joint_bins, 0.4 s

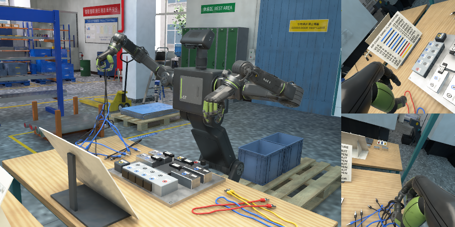R joints 6 112 24 113 104 -71 61, 417 -343 436, 13 32 -94, 93 -38 0, 0, tips 18 36 106, 19 52 108, 6 45 63, -10 43 56, -22 41 51. L joints 80 90 -55 111 100 -75 -2, 404 393 320, 1 0 -100, -91 42 0, 14, tips 15 -26 124, 15 -67 125, 6 -44 74, -10 -40 66, -21 -39 59. Torso joints 453. Base. Camera 1358 1113 612, -69 -69 -23, -71 70 3

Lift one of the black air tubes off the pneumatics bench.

127 131 131 124 133 127 124 0 128 128 128 128 128 128 128 128 128 128 128 128 128 128 128 128 128 128 128 128 128 128 36 128 128 128 128 128 128 128 128 128 128 128 128 128 128 128 128 128 128 128
